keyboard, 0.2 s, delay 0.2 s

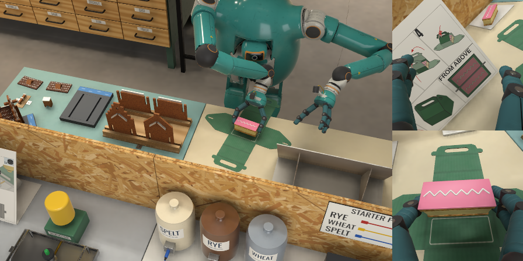R 168 1553 1370, -36 61 -71, -89 1 46, 96, tips 0 -58 146, 12 55 147, -12 55 147. L 390 1405 1234, -57 42 -70, -48 52 71, 126, tips 0 75 145, 12 -74 147, -12 -74 147. Base. Camera 2454, -2 76 65, 100 3 0

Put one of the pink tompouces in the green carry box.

R> a2 f10 s2 x15
